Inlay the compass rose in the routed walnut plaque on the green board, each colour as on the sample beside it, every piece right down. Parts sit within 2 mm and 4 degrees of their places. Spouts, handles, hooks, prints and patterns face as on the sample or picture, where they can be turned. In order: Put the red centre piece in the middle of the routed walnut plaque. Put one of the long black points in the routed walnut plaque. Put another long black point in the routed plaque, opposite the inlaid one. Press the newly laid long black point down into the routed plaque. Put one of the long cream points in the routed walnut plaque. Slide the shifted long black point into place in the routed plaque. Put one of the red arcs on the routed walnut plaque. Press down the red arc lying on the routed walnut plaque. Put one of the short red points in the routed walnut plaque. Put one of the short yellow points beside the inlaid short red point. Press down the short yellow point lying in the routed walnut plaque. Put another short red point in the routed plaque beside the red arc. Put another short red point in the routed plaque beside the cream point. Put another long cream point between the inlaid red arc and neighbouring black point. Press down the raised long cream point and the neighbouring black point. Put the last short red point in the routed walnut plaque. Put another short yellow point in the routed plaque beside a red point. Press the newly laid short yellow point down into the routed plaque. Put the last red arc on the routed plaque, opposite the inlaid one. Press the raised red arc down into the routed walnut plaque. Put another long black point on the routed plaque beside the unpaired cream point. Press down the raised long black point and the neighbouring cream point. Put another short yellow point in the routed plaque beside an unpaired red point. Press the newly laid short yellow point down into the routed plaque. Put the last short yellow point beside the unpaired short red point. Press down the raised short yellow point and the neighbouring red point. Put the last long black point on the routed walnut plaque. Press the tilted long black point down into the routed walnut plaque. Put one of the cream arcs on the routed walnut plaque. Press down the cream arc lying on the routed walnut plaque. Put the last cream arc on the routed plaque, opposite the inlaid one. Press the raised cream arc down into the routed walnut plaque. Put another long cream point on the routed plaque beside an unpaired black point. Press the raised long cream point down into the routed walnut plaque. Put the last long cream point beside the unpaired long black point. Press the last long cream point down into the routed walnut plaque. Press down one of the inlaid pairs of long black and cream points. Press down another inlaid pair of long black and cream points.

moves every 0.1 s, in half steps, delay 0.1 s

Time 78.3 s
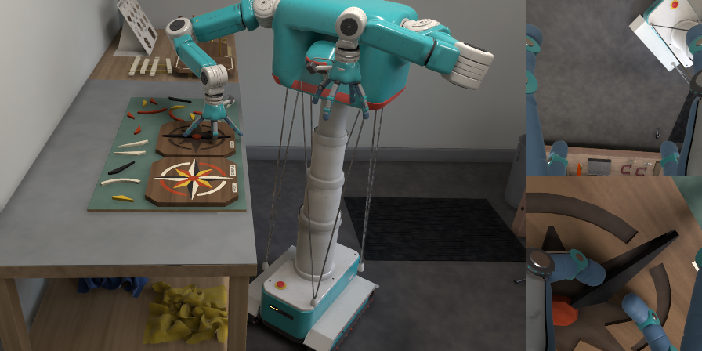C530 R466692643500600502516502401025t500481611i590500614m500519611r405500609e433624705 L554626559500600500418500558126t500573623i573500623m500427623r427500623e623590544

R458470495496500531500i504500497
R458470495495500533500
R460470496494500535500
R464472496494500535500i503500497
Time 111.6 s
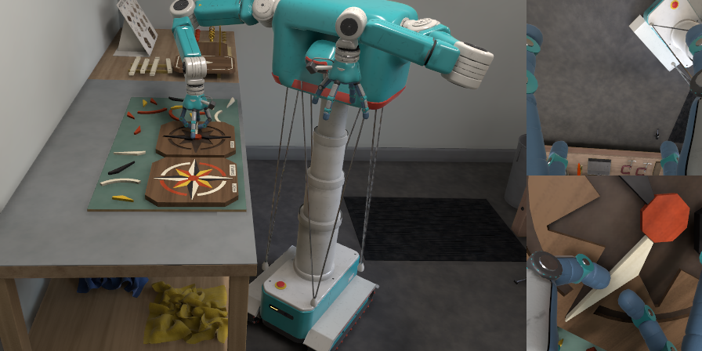C530 R449691657501600492400500498015t500486612i588500615m500514612r414500616e434612727 L554626559500600500418500558126t500573623i573500623m500427623r427500623e623590544

R494490490500474500500i506500495r492500494
R493496487500468500500i504500496
R491498487500466500500t500501500i503500497
R491498487500464500500e495496484
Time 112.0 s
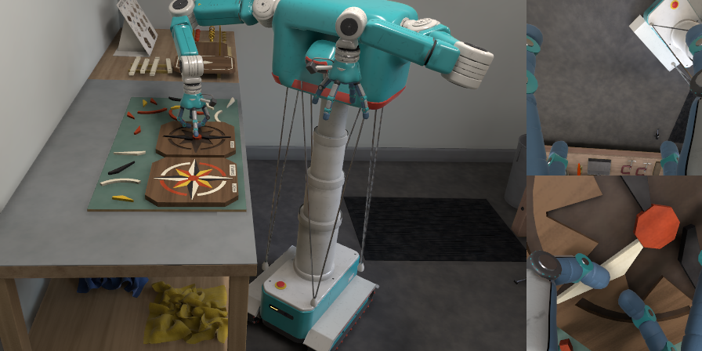C530 R447690654502600493403501477015t500486612i592500612m500514612r409500613e433611725 L554626559500600500418500558126t500573623i573500623m500427623r427500623e623590544

R493498487502464501500i502500498
R491498487499464502500
R490498488500464500500
R493496487500464500500i505500496
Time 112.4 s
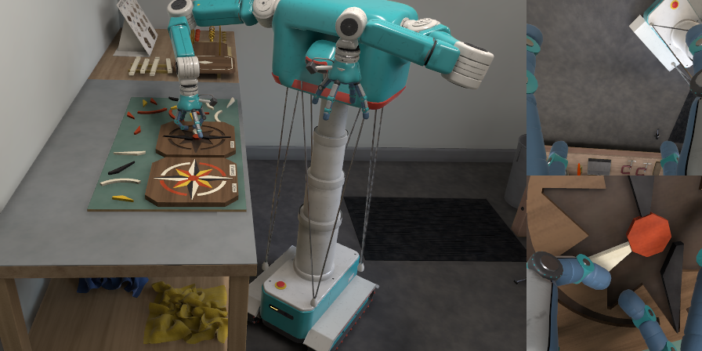C530 R445690651504600494413500451014t500487612i591500613m500514612r408500613e432611722 L554626559500600500418500558126t500573623i573500623m500427623r427500623e623590544

R493498487499464502500r497500497
R491498487500464500500
R490498488502466501500
R493498487501464503500
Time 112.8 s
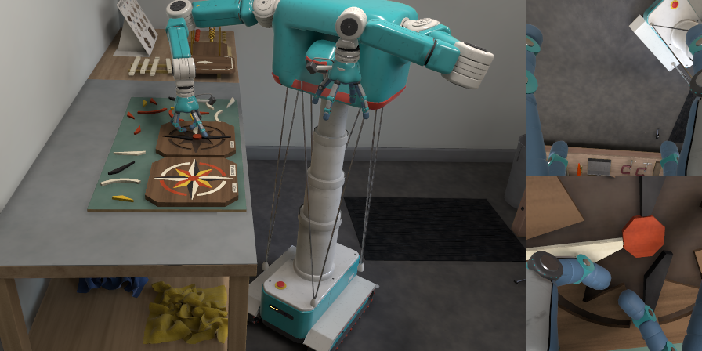C530 R443690648505600496430501429014t500487612i595500609m500514612r409500613e431612718 L554626559500600500418500558126t500573623i573500623m500427623r427500623e623590544

R493498487500464500500
R491496487500464500500
R491496487499464502500
R491498487499464502500
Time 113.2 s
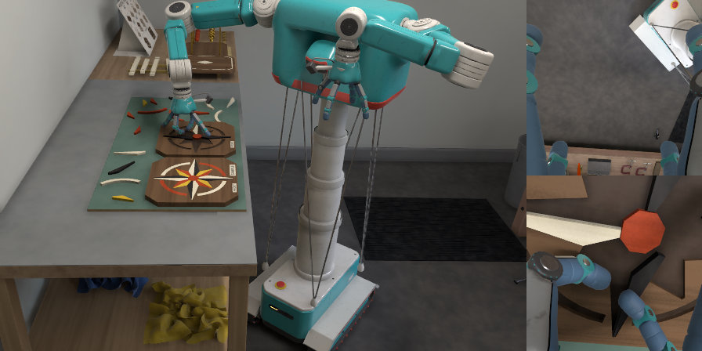C530 R441690645505600498452500412014t500487612i596500609m500514612r409500613e431612715 L554626559500600500418500558126t500573623i573500623m500427623r427500623e623590544

R490498488500464500500
R493496487500464500500
R493498487500468500500
R494498490500472500500
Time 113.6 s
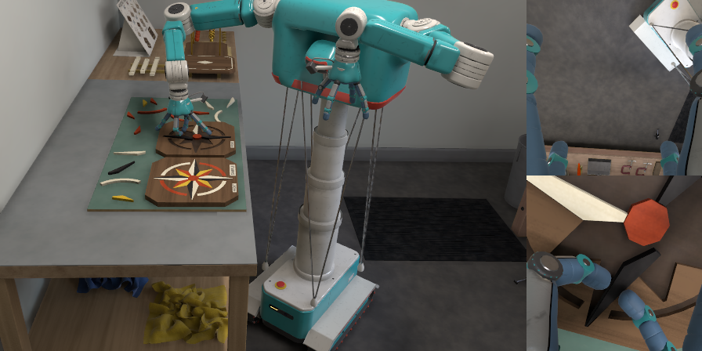C530 R439690642506600499477500403014t500487612i596500609m500514612r409500613e431613711 L554626559500600500418500558126t500573623i573500623m500427623r427500623e623590544

R495498493499476502500
R496498496499482502500
R497498496500490500500
R501502498500494500500
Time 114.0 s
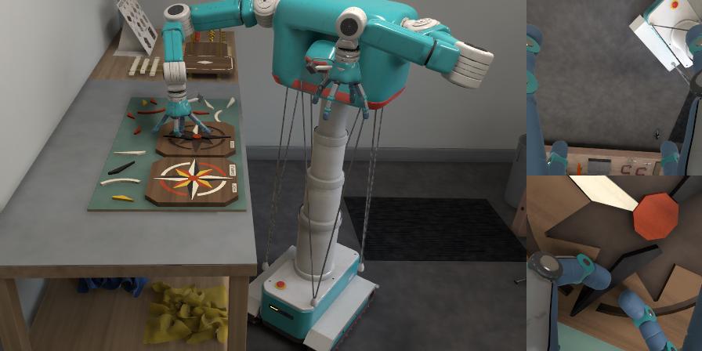C530 R438690640505600500493500400014t500487612i596500609m500514612r409500613e431613709 L554626559500600500418500558126t500573623i573500623m500427623r427500623e623590544

R502502501
hold
hold
R502502501
R500508500
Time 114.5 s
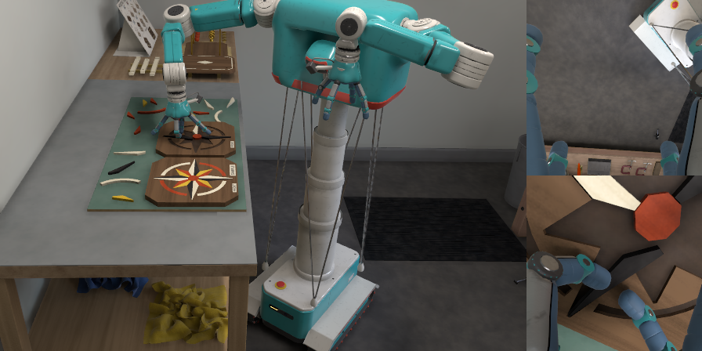C530 R438691640505600500495500400014t500487612i596500609m500514612r409500613e431614709 L554626559500600500418500558126t500573623i573500623m500427623r427500623e623590544

R499510502
R501506503
hold
R502498501
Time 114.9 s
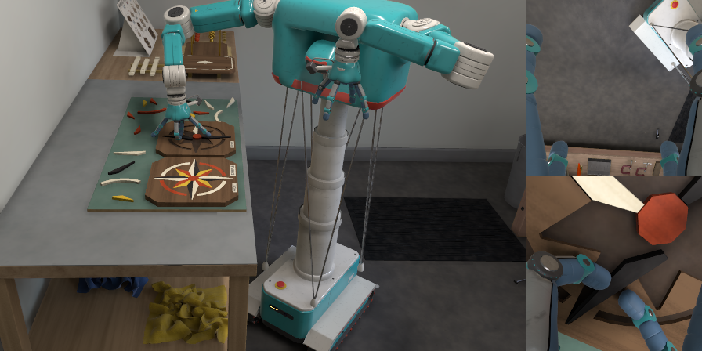C530 R438693640505600500495500400014t500487612i596500609m500514612r409500613e431615708 L553626559500600500418500558126t500573623i573500623m500427623r427500623e623590544

Rt500505500m500495500r495500495
Rm500494500
Rt500505500
Rt500501499m500498499
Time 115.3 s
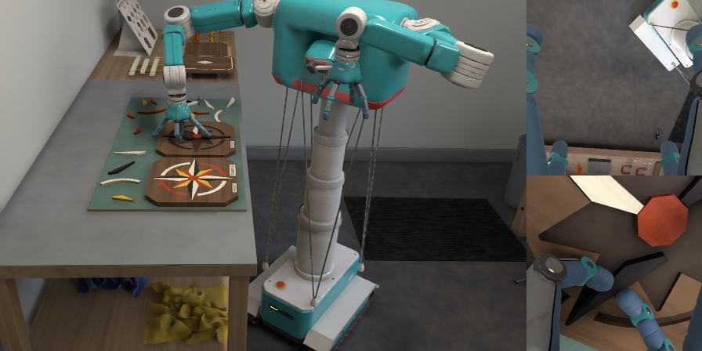C530 R438693640505600500495500400009t500490612i596500609m500512612r408500612e431615708 L554626559500600500418500558126t500573623i573500623m500427623r427500623e623590544

Rt500502497i499500501m500497497r497500497
Ri498500502r498500498
Rr499500499
Rt500502499i498500502
hold
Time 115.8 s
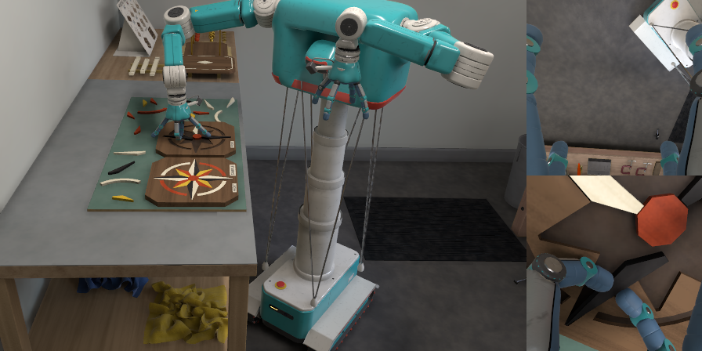C530 R438693640505600500495500400009t500490611i595500610m500512612r409500613e431615708 L554626559500600500418500558126t500573623i573500623m500427623r427500623e623590544

hold
R499498502500498500500
R498498504500494500500
R498498504500492500500
